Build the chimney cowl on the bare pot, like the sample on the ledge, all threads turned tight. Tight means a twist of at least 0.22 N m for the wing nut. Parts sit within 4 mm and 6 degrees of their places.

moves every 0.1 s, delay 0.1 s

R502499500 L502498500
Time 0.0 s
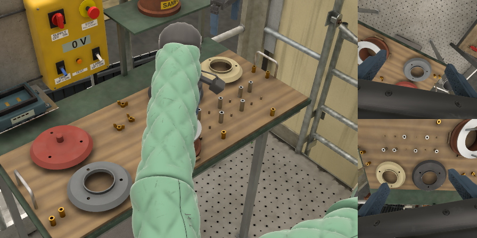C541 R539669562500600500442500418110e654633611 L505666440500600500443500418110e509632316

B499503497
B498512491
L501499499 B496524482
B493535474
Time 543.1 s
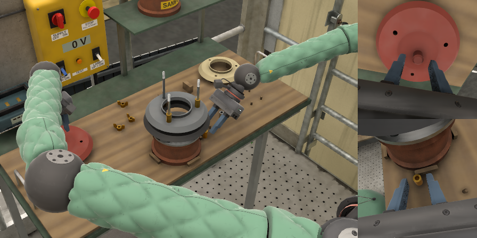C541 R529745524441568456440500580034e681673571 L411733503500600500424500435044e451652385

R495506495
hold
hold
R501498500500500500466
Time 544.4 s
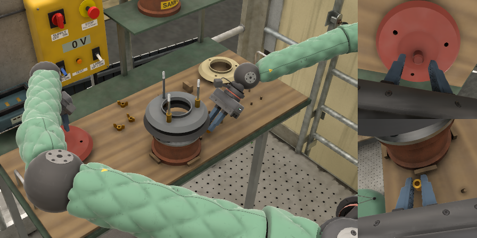C541 R530743525442568455439500579015e681673571 L411734504500600500424500435044e451652385

R513452513500484500500
R501448509500482500500e485495501 Le502505511
R490447503500481499500e469490502
R484449499500481500500e460490501 Le501507510
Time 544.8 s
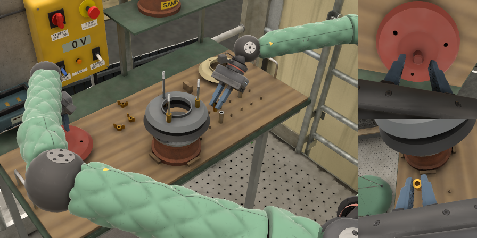C541 R533723531455568443422500562015e685671571 L411733503500600500424500435044e451652385

R479450497500481500500
R476454495500482500500
R472452493500482500500
R471457491500482500500e439488493
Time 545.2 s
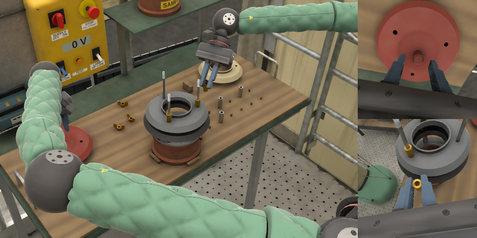C541 R524703529472568433408500539015e669665571 L411733504500600500424500435044e451652385

R468460489500481500500e433487489
R466463488500482500500
R463466488500482500500
R461469487500482501500
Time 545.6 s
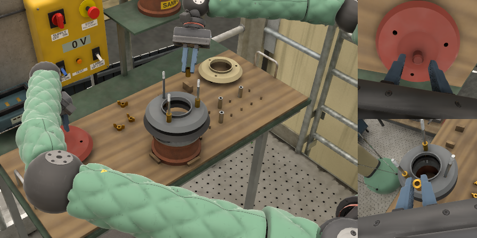C541 R509686525492568427401501512015e644658566 L411734503500600500424500435044e451652385

R464478487500484501500
R470485489500487500500e442498475
R481494493500492500500e459500481
R493502497500497500500e479506490
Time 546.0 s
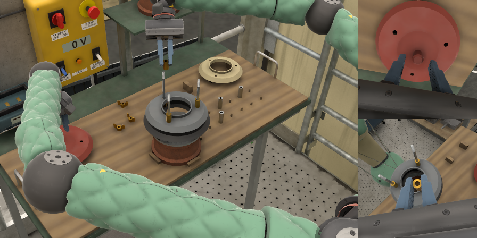C541 R494678520508568427401501490015e618655557 L411734504500600500424500436044e451652385

Re487509495
hold
hold
R501499499
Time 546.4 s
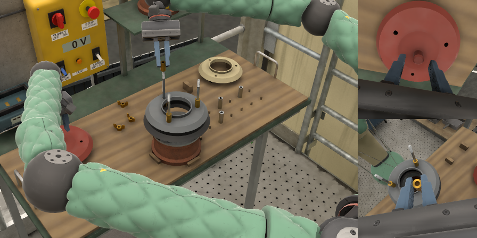C541 R493679520509568427401501489015e615655556 L411733504500600500424500435044e451651385

hold
hold
R503499500500499501500
R503501500
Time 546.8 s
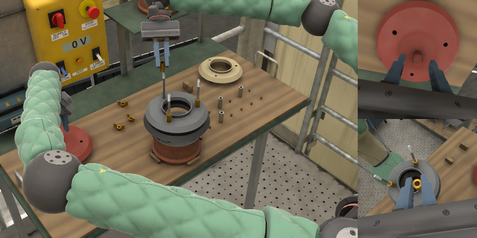C541 R493680520509568427401501488015e615655555 L411734503500600500424500435044e451651384

R503503500
R502504499
R502504499
R502504499
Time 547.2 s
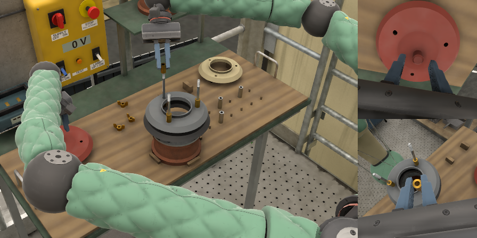C541 R493681520509568427401500488015e615656556 L411734503500600500424500435044e451651385

R502502500
hold
hold
hold
R501507500
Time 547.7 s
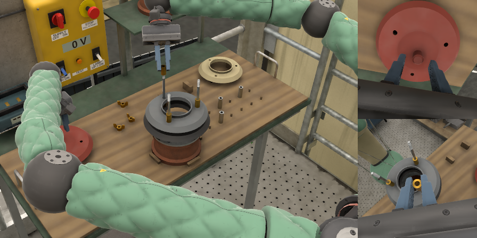C541 R493683520509568427401500488015e616657556 L411734503500600500424500435044e451651385

R501518500
R502528500e492517498
R502533500e491518498
R501534500
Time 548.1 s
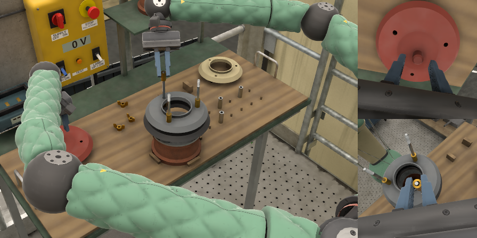C541 R493688520509568427401500488015e616660557 L411734503500600500424500435044e451652385

R501532499
R501524499
R502515500500500500516
R502507500
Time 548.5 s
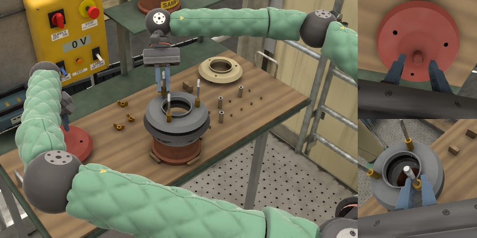C541 R493704520509568427401500488015e616667557 L411734503500600500424500435044e451652384

hold
hold
R501498499
hold
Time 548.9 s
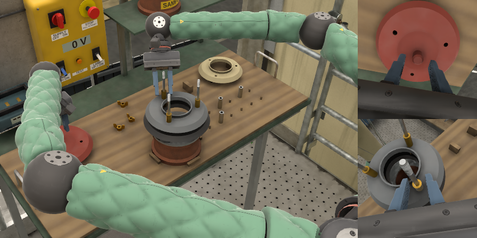C541 R493706520509568427401500488031e616668557 L411733503500600500424500435044e451652384

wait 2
R501496510
R500494520
R501494523501499500500
R504498521503498500500e490497494
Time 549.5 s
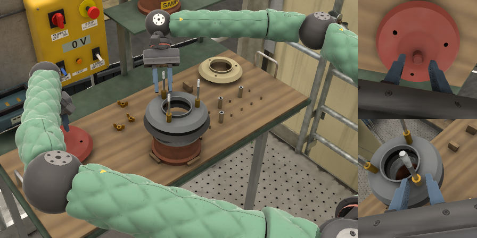C541 R493705524509568427401500488031e615668557 L411734503500600500424500435044e451652385

R513504528506496501500 Le502505511
R522509538509494502500
R528513545512492503500
R530517546513491503540
